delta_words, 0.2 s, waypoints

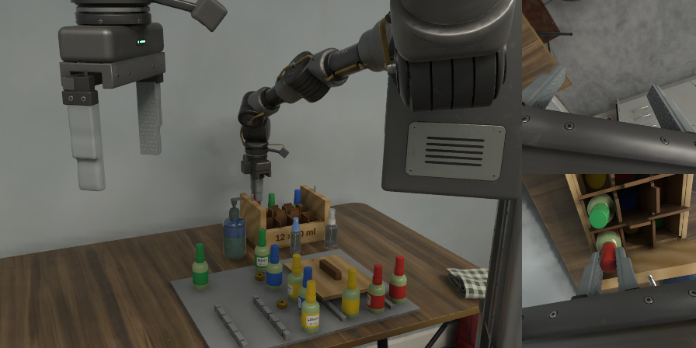R -12 568 1620, 0 100 -1, 40 -1 -92, 19. L -128 141 512, 0 100 0, -23 0 -97, 110. Base. Camera 1441, 0 29 96, 100 0 0

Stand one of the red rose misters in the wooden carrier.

R down 11 tipaway 0 close 6 L near 1 B500500500
